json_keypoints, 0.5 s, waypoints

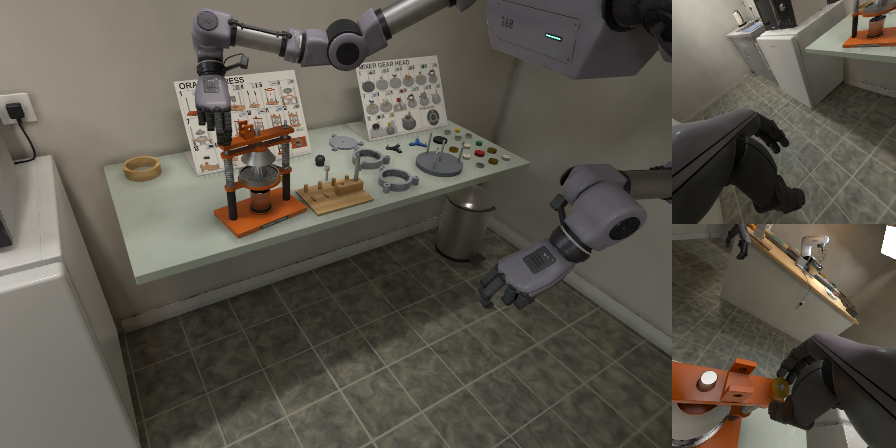R 614 -327 1045, 1 0 -100, 9 100 0, 32, tips 15 23 124, 23 70 126, 5 71 125, -11 40 66, -27 38 60. L 200 256 947, -14 -15 -98, -99 10 12, 59, tips 15 -9 124, 24 -84 125, 5 -84 126, -11 -40 66, -27 -37 60. Base. Camera 713 649 1479, -31 -75 -58, -94 35 6
{"right": {"points": [612.6, -327.0, 1164.5, 611.4, -353.4, 1044.6, 616.3, -301.5, 1044.4], "thumb": [14.7, 23.3, 124.2], "index": [22.6, 70.4, 125.7], "middle": [5.0, 70.5, 125.4], "ring": [-11.3, 39.7, 65.5], "little": [-27.0, 37.6, 59.8]}, "left": {"points": [216.8, 274.2, 1064.9, 161.2, 259.7, 952.3, 239.7, 251.7, 942.6], "thumb": [15.1, -9.5, 124.3], "index": [23.9, -83.9, 125.4], "middle": [5.0, -83.9, 125.7], "ring": [-11.3, -40.2, 65.9], "little": [-27.0, -37.2, 59.7]}, "base": [0.0, 0.0, 0.000]}

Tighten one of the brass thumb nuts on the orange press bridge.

{"right": {"points": [612.7, -326.4, 1165.3, 613.9, -352.8, 1045.3, 611.9, -300.0, 1045.3], "thumb": [14.0, 22.5, 124.4], "index": [22.4, 70.4, 125.7], "middle": [5.0, 70.2, 125.0], "ring": [-11.5, 40.2, 65.0], "little": [-27.1, 37.6, 59.9]}, "left": {"points": [216.7, 274.3, 1064.9, 161.0, 259.8, 952.4, 239.3, 251.8, 942.6], "thumb": [15.0, -9.7, 124.3], "index": [24.1, -84.3, 125.4], "middle": [5.0, -83.8, 125.7], "ring": [-11.6, -40.8, 65.2], "little": [-27.1, -37.2, 59.4]}}
